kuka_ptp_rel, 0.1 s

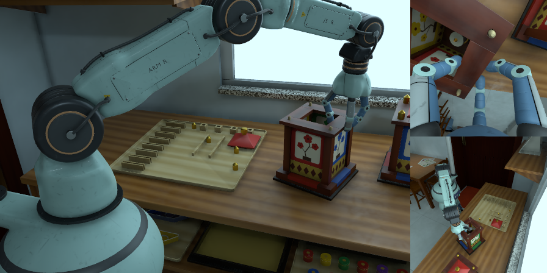R joints 45 58 47 7 73 65, 489 -470 193, 3 6 -100, -37 -93 -7, 35, tips 0 -39 147, 18 10 143, -13 11 144. Torso joints 322. Base. Camera -532 -497 660, 82 35 -45, 36 -93 -6

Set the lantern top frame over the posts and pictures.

GRIP(20.0)
SET_thumb({thumb_x 0.0, thumb_y -5.4, thumb_z 2.4})
SET_index({index_x -1.3, index_y 3.1, index_z 0.4})
SET_middle({middle_x 0.1, middle_y 5.5, middle_z 2.1})
